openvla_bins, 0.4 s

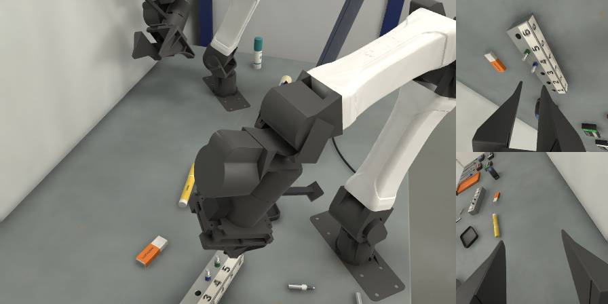R -189 -234 996, -25 88 -39, -89 -5 45, 75. L 8 138 626, -47 66 59, 32 75 -58, 26. Camera 613, 0 -78 -63

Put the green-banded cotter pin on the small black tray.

128 128 128 128 128 128 255 130 124 141 91 153 161 88
